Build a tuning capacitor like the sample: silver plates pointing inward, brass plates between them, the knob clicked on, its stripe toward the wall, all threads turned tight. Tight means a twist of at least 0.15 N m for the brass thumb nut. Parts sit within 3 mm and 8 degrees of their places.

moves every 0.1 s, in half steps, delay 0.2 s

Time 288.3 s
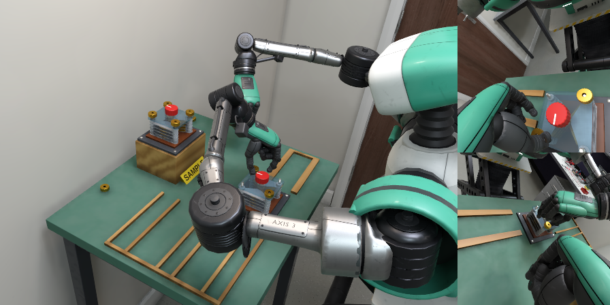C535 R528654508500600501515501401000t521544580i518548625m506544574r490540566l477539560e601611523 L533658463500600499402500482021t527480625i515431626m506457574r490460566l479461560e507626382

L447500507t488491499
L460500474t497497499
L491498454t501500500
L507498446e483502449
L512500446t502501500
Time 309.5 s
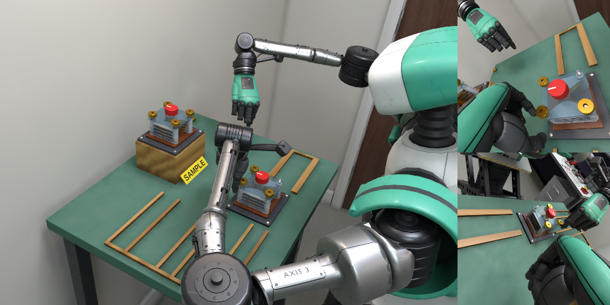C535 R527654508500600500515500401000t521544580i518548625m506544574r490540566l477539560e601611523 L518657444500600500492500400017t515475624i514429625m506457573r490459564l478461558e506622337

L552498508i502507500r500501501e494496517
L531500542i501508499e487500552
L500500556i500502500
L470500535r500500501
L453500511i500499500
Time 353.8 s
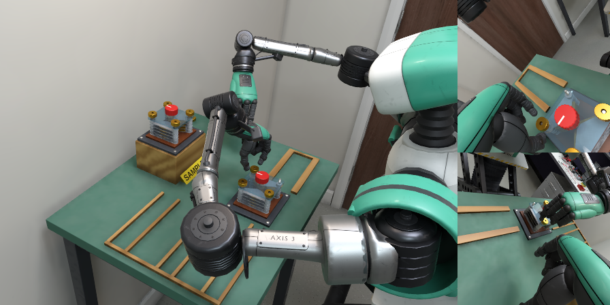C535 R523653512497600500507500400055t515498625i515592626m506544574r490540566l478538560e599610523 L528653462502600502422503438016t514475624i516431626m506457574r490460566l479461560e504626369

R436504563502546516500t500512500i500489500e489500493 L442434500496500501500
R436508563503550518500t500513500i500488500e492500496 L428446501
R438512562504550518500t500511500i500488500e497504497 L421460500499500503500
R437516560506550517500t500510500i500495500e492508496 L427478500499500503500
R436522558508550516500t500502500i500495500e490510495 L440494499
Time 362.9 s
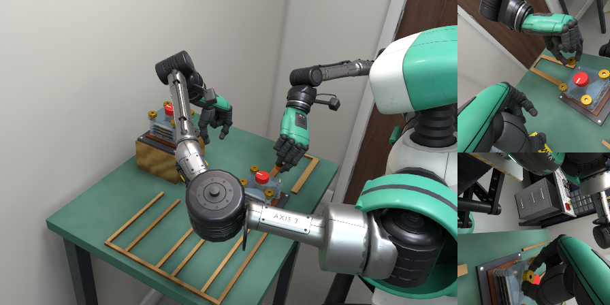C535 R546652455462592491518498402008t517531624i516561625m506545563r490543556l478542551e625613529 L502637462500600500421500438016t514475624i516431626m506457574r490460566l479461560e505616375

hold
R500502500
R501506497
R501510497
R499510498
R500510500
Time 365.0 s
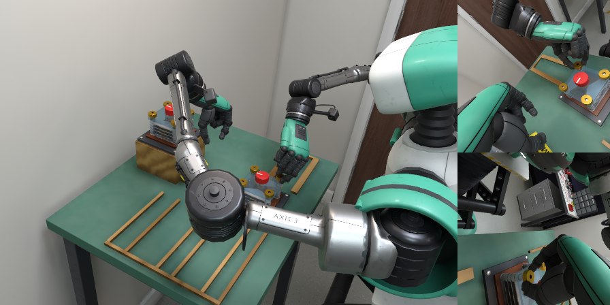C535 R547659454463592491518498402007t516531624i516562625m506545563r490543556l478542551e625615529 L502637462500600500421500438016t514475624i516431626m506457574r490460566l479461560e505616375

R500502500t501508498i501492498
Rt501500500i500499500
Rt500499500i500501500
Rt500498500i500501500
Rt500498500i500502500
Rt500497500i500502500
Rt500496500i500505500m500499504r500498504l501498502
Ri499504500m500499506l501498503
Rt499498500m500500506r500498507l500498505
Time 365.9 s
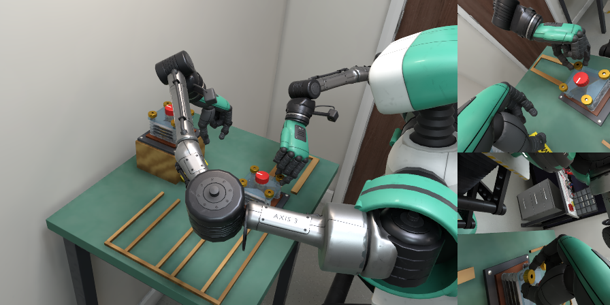C535 R547659454463592492518498402014t516527624i516566626m506544563r490543556l478541551e625615529 L502637462500600500421500438016t514475624i516431626m506457574r490460566l479461560e505616375

Rm500500506r500500504l500499503
R499498498501500491500m500500502r500500504
R497496499505500479500m500500502r500500502l501500502
R495496498508500469500m500500502r500500502
R495496498508500465500r500500502e438482489
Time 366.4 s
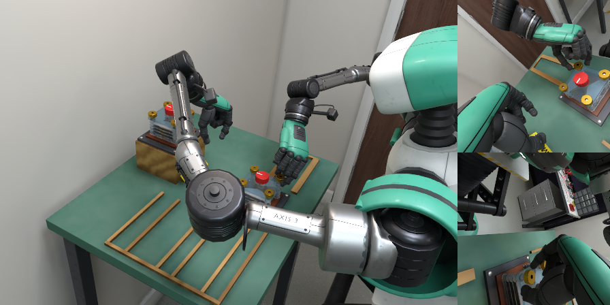C535 R547659454469595493518498402017t515525624i515569626m506544570r490541563l478539556e621615529 L502637462500600500421500438016t514475624i516431626m506457574r490460566l479461560e505616375

R495496498508498465500m500500502l500500502
R495496498509498467500m500500502r500499501
R505498509507500474500m500500502r500499501
R525500531
R519500533
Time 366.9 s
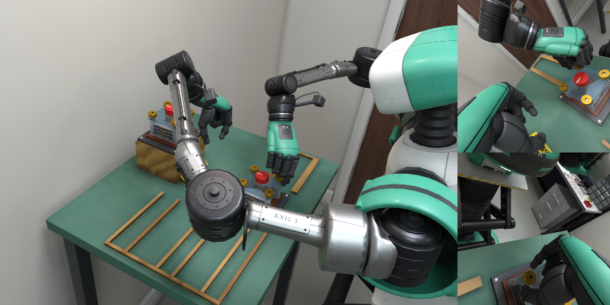C535 R547658455499600500518500402017t515525624i515569626m506543574r490540566l478539559e607612526 L502637462500600500421500438016t514475624i516431626m506457574r490460566l479461560e505616375

R489500511500500500500
R459498492e459492488
R445500489
R451500478
R484502451i499493498
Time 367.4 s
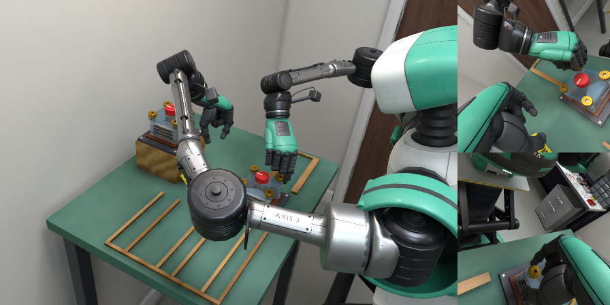C535 R544658457500600500518500402020t515525624i515575627m506543574r490540566l479539559e605611525 L503637462500600500421500438016t514475624i516431626m506457574r490460566l479461560e505615375

R516500447i500498499
R540498476
R550498503e540494515
R554500507
R544500522t510505500
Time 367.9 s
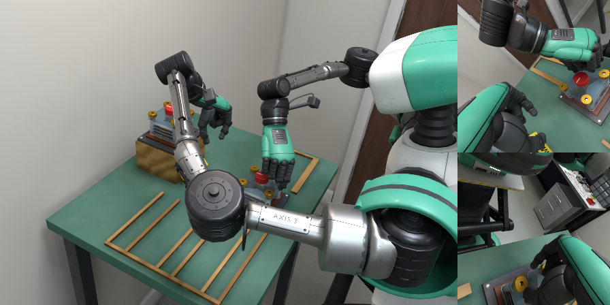C535 R546658450499600501518501402022t506519624i515569625m506543574r490540566l479539559e604611525 L502637462500600500421500438016t514475624i516431626m506457574r490460566l479461560e505616375

R521498550t511511500
R487498552t504505500
R463500522t500501500
R450502497t498499500
R446500493t498499500e451494484
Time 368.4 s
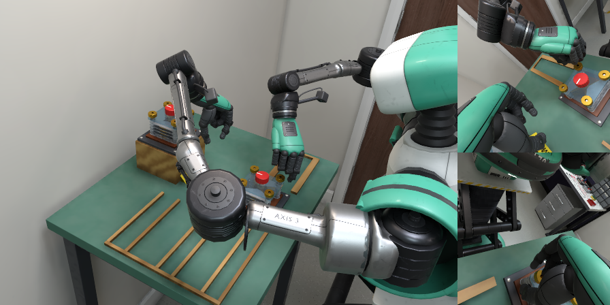C535 R549658459500600500518500402016t517525624i516569625m506543574r490540566l479539559e610612527 L502637462500600500421500438016t514475624i516431626m506457574r490460566l479461560e505616375

R454500479e456492485
R484500451i499493499e462492484
R506500442
R509496467i500499500
R505498490
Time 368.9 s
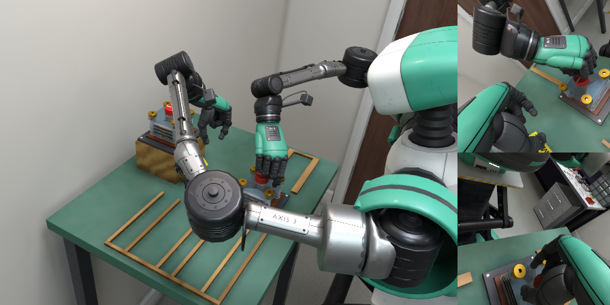C535 R541659450500600501518501402017t515524624i515569625m506543574r490540566l479539559e599611523 L502637462500600500421500438016t514475624i516431626m506457574r490460566l479461560e505616376

Ri501500500
hold
R510500505
R531500510
R547500512i499500500
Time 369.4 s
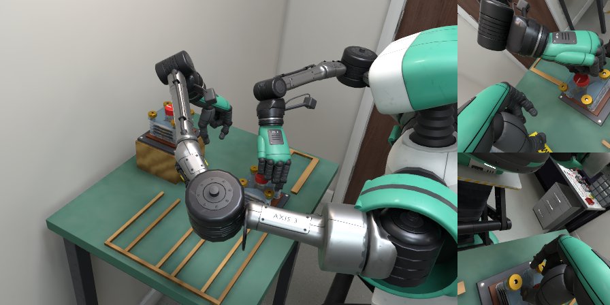C535 R543659449500600500518500402017t515524624i516569625m506543574r490540566l479539559e600611523 L502637462500600500421500438016t514475624i516431626m506457574r490460566l479461560e505616375

R557500509
R546500521t511504500
R520498548t512510500e541500512
R486498552t504505499e517498504
R462500523t499501500e481498494
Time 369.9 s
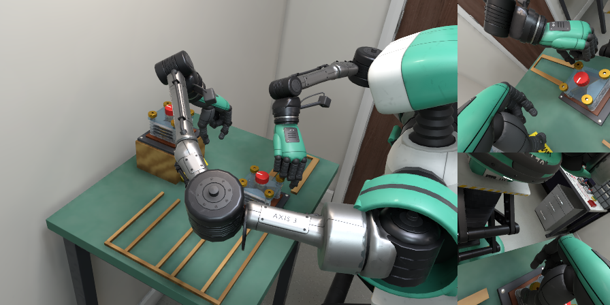C535 R552658456499600500518500402018t516524624i515569625m506543574r490540566l479539559e611611527 L502637462500600500421500438016t514475624i516431626m506457574r490460566l479461560e505616376

R450500497
R445500491t498499500
R456500478
R485502450i500492499
R516500447i500498500
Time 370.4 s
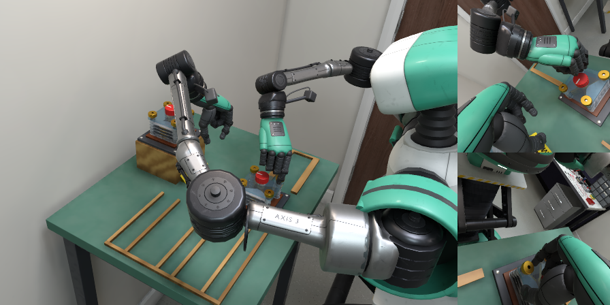C535 R541658456500600500518500402018t515525624i515571625m506543574r490540566l479539559e602611524 L502637462500600500421500438016t514475624i516431626m506457574r490460566l479461560e505616375

R538498475e515494505
R550498503e540494515
R557500509e547498517
R546500521t510505500e546502515
R518500549t510511500e544506514
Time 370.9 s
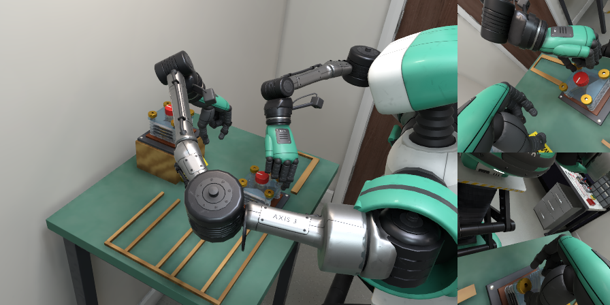C535 R549659451499600501518501402026t508516624i515569625m506543574r490540566l479539559e606611525 L502638462500600500421500438016t514475624i516431626m506457574r490460566l479461560e505616375

R486498552t503505500e519504506
R463500522t499501500e481500494
R450500497t498499500
R446500493
R465502492498502501500
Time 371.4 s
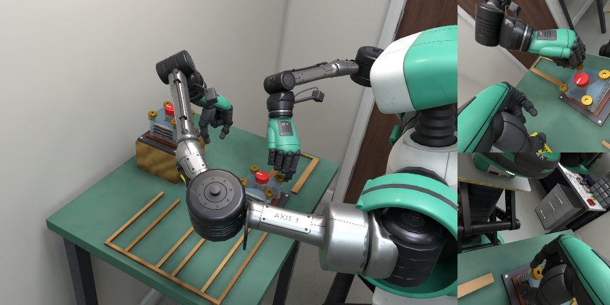C535 R547658458500600500518500402019t516525624i516574626m506543574r490540566l479539559e607611526 L502637462500600500421500438016t514475624i516431626m506457574r490460566l479461560e505615375

R511502485496500500500i500493499
R536500482494500500500i500498500
R526498488
hold
hold
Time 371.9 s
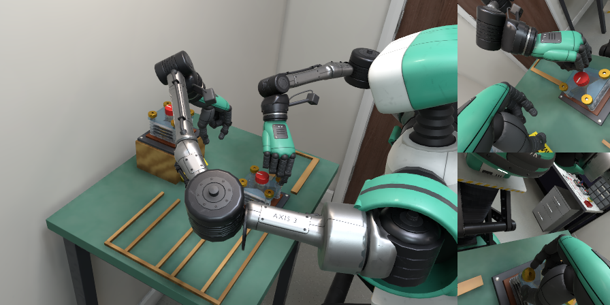C535 R547659455500600497518497402017t515525624i515569625m506543574r490540566l479539559e606612526 L502637462500600500421500438016t514475624i516431626m506457574r490460566l479461560e505616376

hold
hold
hold
hold
R518500519504500500500
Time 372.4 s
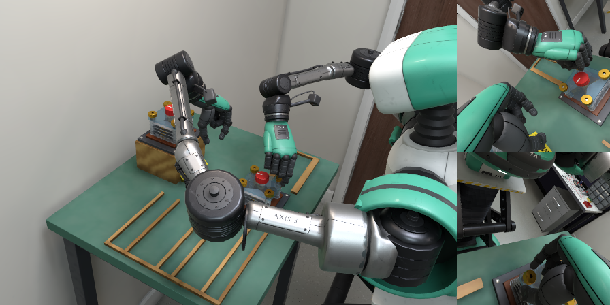C535 R547659455500600497518497402017t515525624i515569626m506543574r490540566l479539559e606613526 L502637462500600500421500438016t514475624i516431626m506457574r490460566l479461560e505616375

R530500534507500502500
R506500521e512494504
R471500498502500499500e471490492
R449500489
R443498489
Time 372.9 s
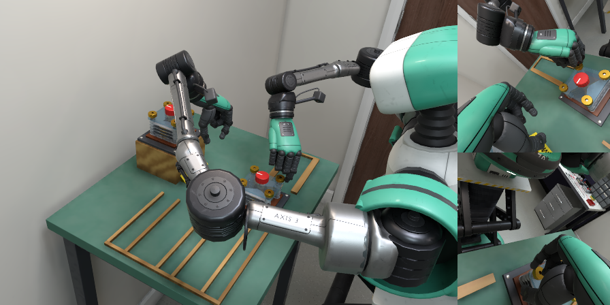C535 R548659458500600500518500402018t515525624i516571626m506543574r490540566l479539559e608612526 L503637462500600500421500438016t514475624i516431626m506457574r490460566l479461560e505616376

R468502467
R502500442
R531498458
R546498491
R552500508e545496517
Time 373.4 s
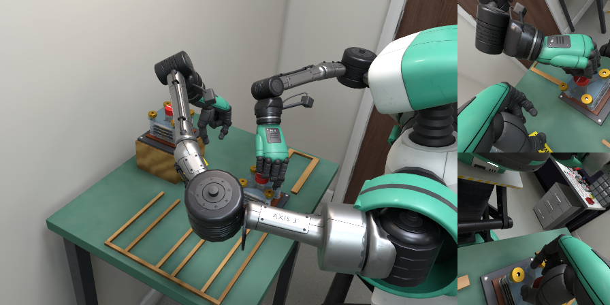C535 R543659450500600500518500402017t515525624i515569626m506543574r490540566l479539559e600611523 L502637462500600500421500438016t514475624i516431626m506457574r490460566l479461560e505616376

R554500512
R535500536t512508500
R504498556t509510500
R474500540t502503500
R456500508t499500500
